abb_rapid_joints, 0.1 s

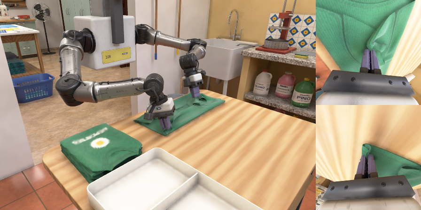R joints 65 35 -62 82 66 -83 102, 648 -214 30, 25 16 -96, -85 -44 -29, 4. L joints 78 34 -86 104 60 -81 -32, 565 117 40, 37 -3 -93, 90 -22 36, 2. Torso joints 239. Base. Camera 1153 -830 482, -61 68 -42, 74 67 1
T_ROB_R: MoveAbsJ [64.9,34.8,-61.6,81.5,65.6,-82.6,102.2], vmax, fine, tool0;
T_ROB_R: g_MoveTo 4.4;
T_ROB_L: MoveAbsJ [77.8,33.8,-86.3,104.1,59.6,-80.8,-31.6], vmax, fine, tool0;
T_ROB_L: g_MoveTo 1.6;
Set_torso [239.4];
Set_base [0.0,0.0,0.0];

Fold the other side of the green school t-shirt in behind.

T_ROB_R: MoveAbsJ [64.7,35.3,-62.0,82.4,64.8,-81.8,100.4], vmax, fine, tool0;
T_ROB_R: g_MoveTo 6.7;
T_ROB_L: MoveAbsJ [77.3,33.7,-86.7,104.1,58.8,-80.5,-31.6], vmax, fine, tool0;
T_ROB_L: g_MoveTo 0.0;
